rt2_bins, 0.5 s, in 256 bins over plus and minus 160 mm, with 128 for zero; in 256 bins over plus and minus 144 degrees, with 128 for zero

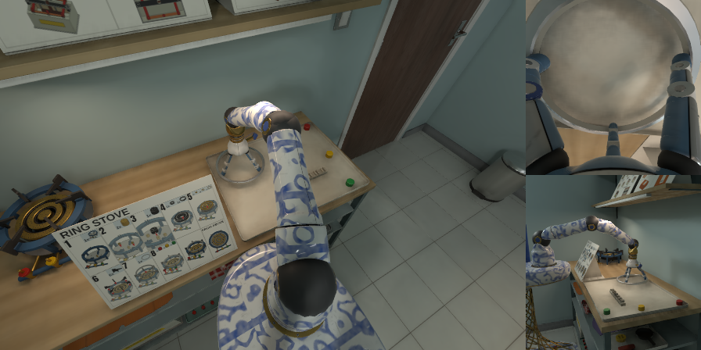R 643 -93 832, -4 1 -100, -95 31 4, 142, tips 0 -94 137, 80 46 143, -78 45 145. Base. Camera 8 117 1601, 55 -28 -79, -46 -89 0

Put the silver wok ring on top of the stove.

0 133 150 144 128 128 123 0 128 128 128 128 128 128 128 128 128 128 128 128
